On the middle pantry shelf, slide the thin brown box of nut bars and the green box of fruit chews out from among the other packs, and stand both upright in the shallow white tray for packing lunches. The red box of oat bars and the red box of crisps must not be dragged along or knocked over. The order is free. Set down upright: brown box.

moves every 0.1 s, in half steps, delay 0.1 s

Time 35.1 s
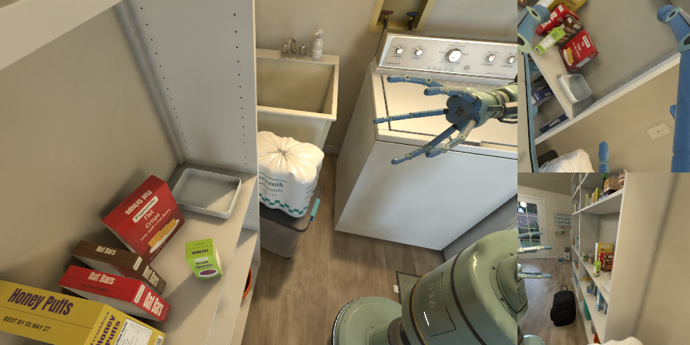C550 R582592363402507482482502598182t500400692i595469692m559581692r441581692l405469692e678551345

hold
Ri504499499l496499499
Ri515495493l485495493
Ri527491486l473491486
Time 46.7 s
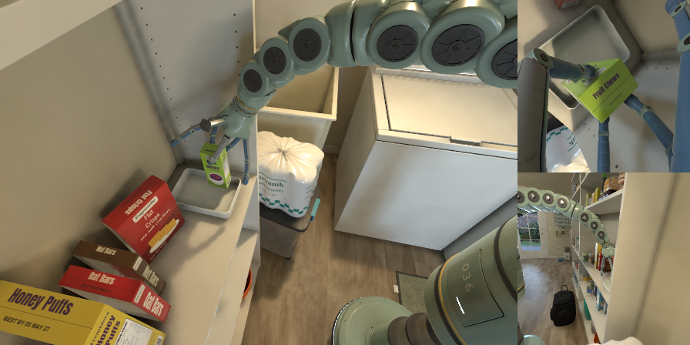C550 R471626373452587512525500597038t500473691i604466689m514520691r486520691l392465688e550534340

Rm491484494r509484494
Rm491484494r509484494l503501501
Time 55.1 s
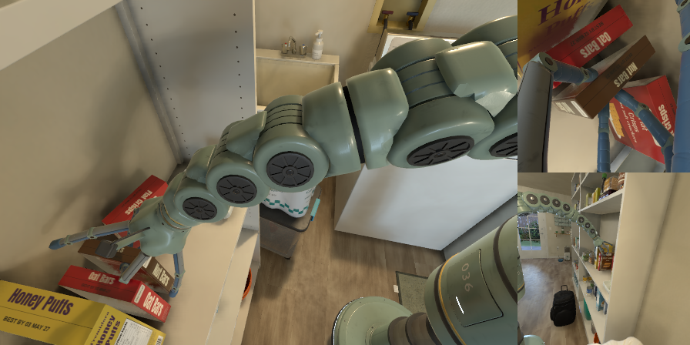C550 R442619298435576499514513598026t500479691i613463685m511515690r489515691l395466688e538535297

R574472516499506497500i497501501m487480490r514477489
R572474540499508497500i496501502m487480490r514477489e551470474
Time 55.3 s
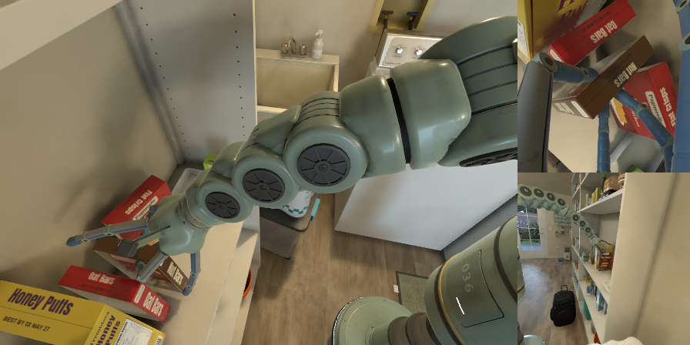C550 R450616300435576501516512598026t500479691i611464686m511515690r489515691l397467689e544530293

R564470556499512497500i495502502m487479490r513477489e539460478
R559466569498514499500i495502502m487480490r513477489e526452491
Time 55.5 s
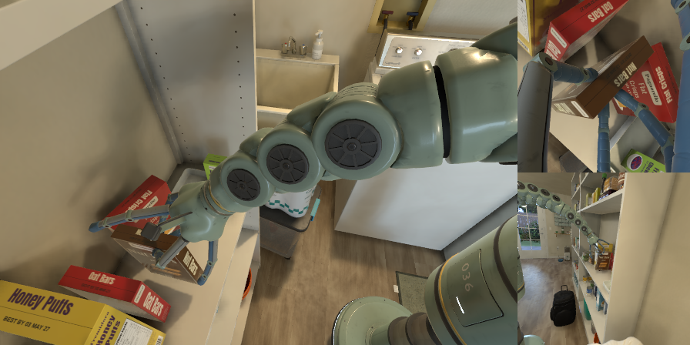C550 R457613305435576504520512597026t500479691i609465687m510514690r489515691l398467690e551527290

R557466573498514499500m488480490r513477489
R554472573499514497500i497501501m488480490r513477489
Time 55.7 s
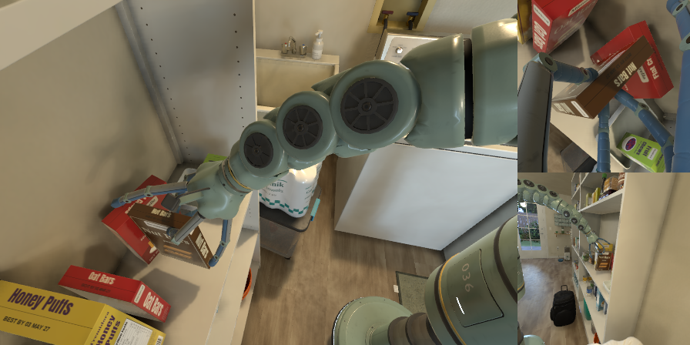C550 R463609314435576507525513596026t500478691i605466688m510514690r489515691l398467690e554523289

R548472576499514497500m488479490r512477489
R539478585499514497500m488479490r512477489
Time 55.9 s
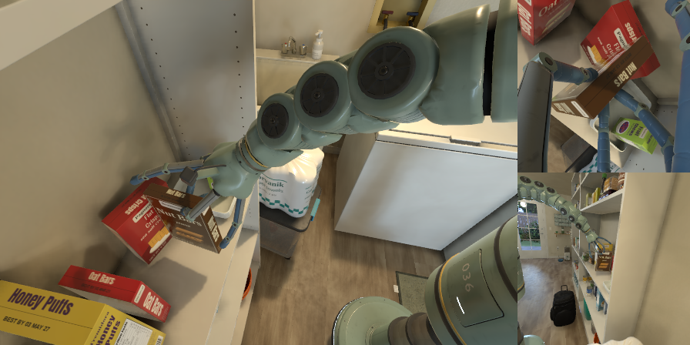C550 R469606323436576511530512595026t500478691i603466689m510514690r489515691l398467690e556519290

R526482590499514497500m488479490r512477489
R503488592500502500500m488479490r512476489
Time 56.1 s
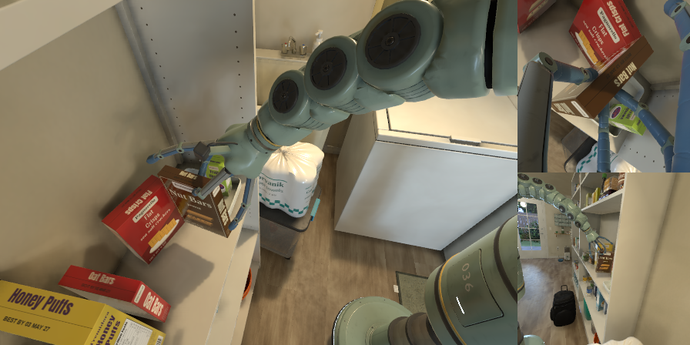C550 R473604333437577514535512593026t500478691i602467689m510514690r489515691l398467690e558516294

R483500592500484500500m489479490r512476489
R471510592500476500500m489479490r511476489
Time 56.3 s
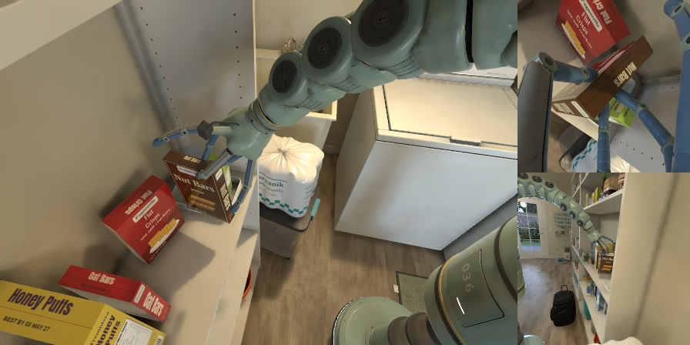C550 R473604343438577514535512593026t500478691i602467689m510514690r489515691l398467690e558515303

R460510579499478502500m489479490r511476489
R461508561499484504500m489479490r511476489
